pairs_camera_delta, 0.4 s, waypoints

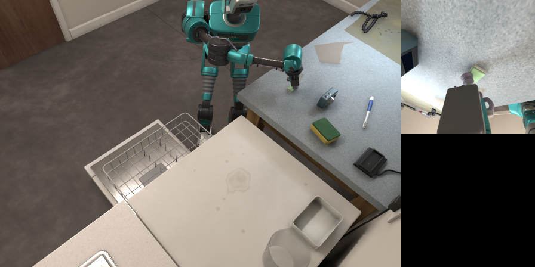R 405 -194 1303, 28 58 76, -96 13 26, 40. Camera 1870, 3 -58 -82

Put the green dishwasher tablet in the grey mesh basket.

position x=-22 y=+0 z=+3 rotation rx=+0.9 ry=-6.5 rz=+4.6
